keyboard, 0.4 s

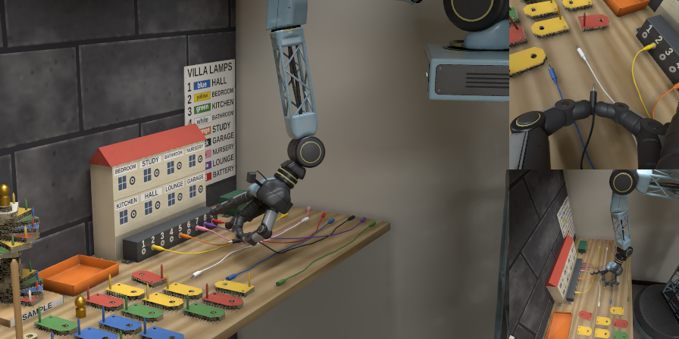R -34 642 1937, -60 76 -25, -48 -9 87, 3, tips 0 -15 159, 30 127 155, 0 11 161, -30 122 160. Base. Camera 709, 0 23 97, 100 0 0

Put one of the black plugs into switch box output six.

> a39 f2 w71 k1 e27 x3
